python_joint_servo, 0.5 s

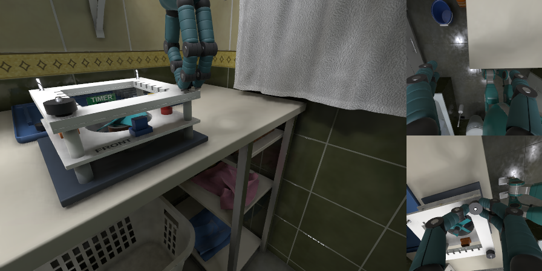R joints 110 87 -70 133 100 -86 -99, 399 -225 854, 2 -1 -100, -99 15 -2, 15, tips 0 -16 145, 12 16 146, -12 16 146. L joints 76 82 -18 131 -76 111 -21, 382 269 904, 0 0 -100, 0 -100 0, 126, tips 0 75 145, 12 -74 147, -12 -74 147. Torso joints 344. Base. Head -40 26. Camera 160 -59 896, 69 -58 -44, -64 -76 0
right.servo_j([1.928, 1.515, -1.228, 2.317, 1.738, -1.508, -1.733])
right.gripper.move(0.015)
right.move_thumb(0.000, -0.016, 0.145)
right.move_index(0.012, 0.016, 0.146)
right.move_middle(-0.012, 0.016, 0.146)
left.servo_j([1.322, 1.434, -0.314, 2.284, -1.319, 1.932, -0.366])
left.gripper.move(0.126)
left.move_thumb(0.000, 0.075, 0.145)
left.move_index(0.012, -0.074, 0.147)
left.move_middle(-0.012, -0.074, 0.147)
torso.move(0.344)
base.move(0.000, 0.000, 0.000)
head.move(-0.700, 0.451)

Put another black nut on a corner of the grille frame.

right.servo_j([1.998, 1.517, -1.307, 2.314, 1.748, -1.501, -0.594])
right.gripper.move(0.000)
right.move_thumb(0.000, -0.004, 0.140)
right.move_index(0.012, 0.007, 0.143)
right.move_middle(-0.012, 0.007, 0.143)
left.servo_j([1.328, 1.434, -0.313, 2.283, -1.315, 1.935, -0.365])
torso.move(0.342)
